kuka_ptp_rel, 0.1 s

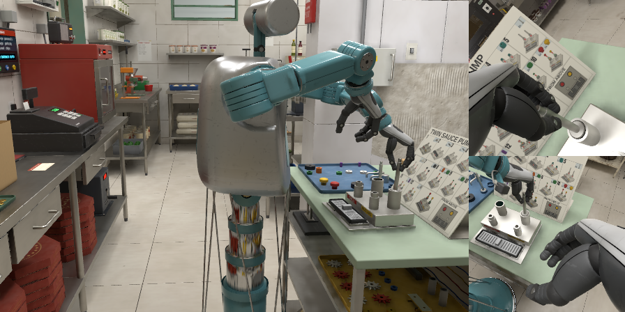R joints 96 107 -73 134 -63 77 -145, 258 -323 334, -35 43 -83, 94 13 -33, 40, tips 15 19 125, 21 74 125, 4 74 125. L joints 85 -4 -91 83 45 -80 79, 477 -122 187, 0 0 -100, -98 22 0, 4, tips 15 -36 124, 24 -55 125, 7 -56 125. Torso joints 402. Base. Camera -53 -1414 529, 1 97 -23, 100 -1 0

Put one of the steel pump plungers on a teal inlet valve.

L: PTP_REL {A1 -0.27, A2 0.00, A3 -0.18, A4 -0.02, A5 -0.27, A6 0.14, A7 0.12}
L: GRIP(0.0)
